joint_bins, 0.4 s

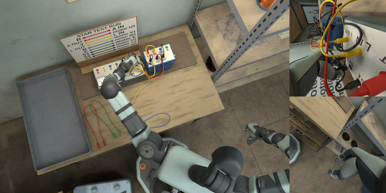R joints 142 36 6 128 18 1 -54, 382 -256 971, -29 -17 -94, 80 49 -34, 17, tips 12 19 104, 13 60 105, 6 36 62, -8 34 55. L joints 125 58 -20 87 -39 12 -112, 505 556 944, 48 52 -71, -78 62 -8, 2, tips 11 -29 104, 14 -49 106, 5 -38 53, -9 -36 47. Torso joints 814. Base. Camera 39 218 2268, 21 11 -97, 44 -90 0

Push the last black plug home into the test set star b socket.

128 128 128 128 128 128 128 52 128 128 128 128 128 128 128 128 128 128 128 128 128 128 128 128 128 128 128 0 128 128 128 128 128 128 128 128 128 128 128 128 128 128 128 128
